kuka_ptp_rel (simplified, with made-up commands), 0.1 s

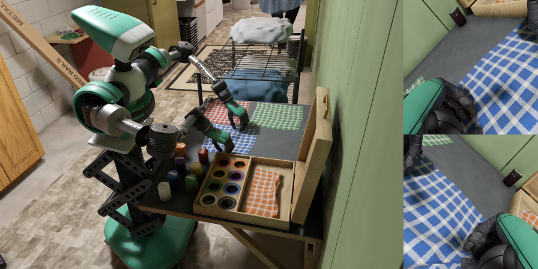R joints 93 22 -107 115 -144 75 -80, 436 52 13, 3 5 -100, 99 14 3, 11, tips 16 38 121, 21 62 124, 4 65 123, -13 64 122, -28 66 109. L joints 74 81 -88 124 51 -39 39, 463 244 15, 2 -4 -100, -94 35 -4, 19, tips 16 -33 123, 21 -67 126, 4 -67 125, -13 -67 122, -28 -69 109. Torso joints 219. Base. Camera 725 -1030 837, -28 79 -55, 96 28 -8

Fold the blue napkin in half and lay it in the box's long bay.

R: PTP_REL {A1 0.03, A2 -0.05, A3 0.06, A4 -0.19, A5 0.11, A6 -0.10, A7 -0.14}
R: GRIP(6.7)
R: SET_thumb({thumb_x 0.1, thumb_y 1.0, thumb_z 0.1})
R: SET_middle({middle_x 0.1, middle_y -1.3, middle_z 0.8})
R: SET_little({little_x 0.0, little_y -1.1, little_z 0.0})
L: PTP_REL {A1 -0.04, A2 -0.17, A3 0.01, A4 -0.18, A5 -0.06, A6 0.08, A7 0.02}
L: GRIP(17.3)
L: SET_thumb({thumb_x 0.4, thumb_y -4.7, thumb_z -1.0})
L: SET_index({index_x 0.0, index_y 2.1, index_z -0.4})
L: SET_ring({ring_x 0.0, ring_y 2.4, ring_z 0.0})
L: SET_little({little_x 0.0, little_y 2.4, little_z 0.0})
